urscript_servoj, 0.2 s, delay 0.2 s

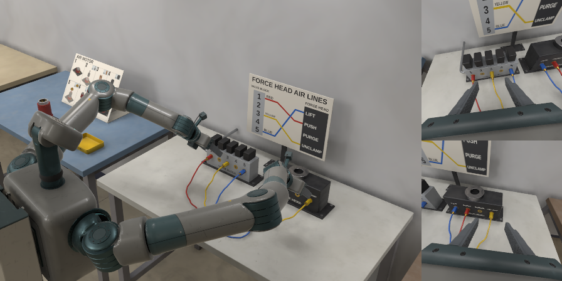R joints 107 39 -121 83 -111 36 52, 876 -286 174, 71 11 -69, 15 -99 0, 76. L joints 108 24 -117 91 -118 60 85, 827 146 181, 67 7 -74, 11 -99 0, 76. Torso joints 695. Base. Camera -395 -1153 1273, 59 63 -51, 73 -68 1
servoj([1.8722, 0.6770, -2.1094, 1.4431, -1.9307, 0.6288, 0.9159]) # right
rq_move(103) # right
servoj([1.8917, 0.4234, -2.0432, 1.5811, -2.0630, 1.0474, 1.4901]) # left
rq_move(103) # left
set_torso([0.695])
set_base([0.000, 0.000, 0.0000])

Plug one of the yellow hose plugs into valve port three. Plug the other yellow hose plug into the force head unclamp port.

halt
